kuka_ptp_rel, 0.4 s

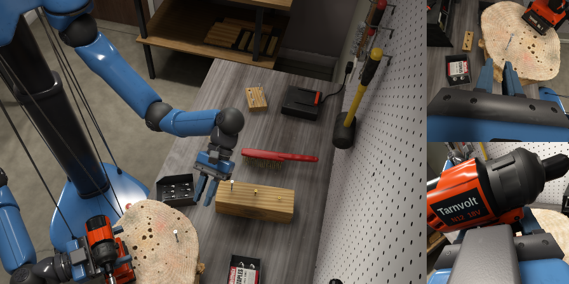R joints -11 58 37 89 -77 -76, 724 131 335, 3 100 0, 99 -3 -16, 65. L joints 30 48 81 53 -107 124, 681 362 308, 48 -60 -64, -79 -62 -2, 21. Torso joints 738. Base. Camera 1134 203 1214, -55 24 -80, 42 91 -2

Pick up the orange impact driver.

R: PTP_REL {A1 -0.10, A2 0.10, A3 0.09, A4 -0.06, A5 0.10, A6 0.18}
R: GRIP(63.6)
L: PTP_REL {A1 -0.05, A2 0.01, A3 -0.02, A4 -0.01, A5 0.05, A6 0.01}
